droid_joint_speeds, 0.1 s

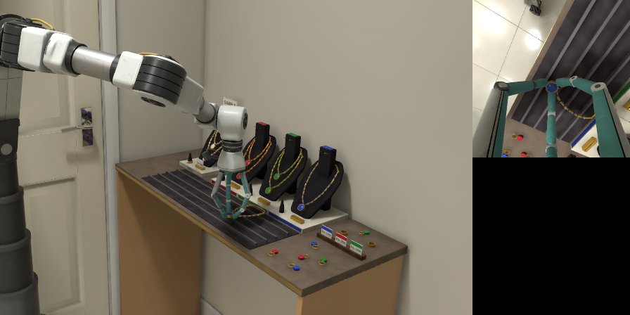R joints 78 71 -105 102 79 -65 40, 490 -470 39, 0 0 -100, 99 -12 0, 17, tips 0 -14 199, 13 8 199, -14 9 199. Torso joints 495. Base. Camera -541 -1544 722, 66 68 -32, 72 -69 4

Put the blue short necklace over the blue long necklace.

[0.01, 0.02, 0.01, 0.03, -0.03, 0.00, 0.02, 0.99, 0.000, 0.000, 0.000, -0.011, -0.001, -0.010, 0.011, -0.005, -0.006, 0.000, 0.000, 0.000, 0.00]
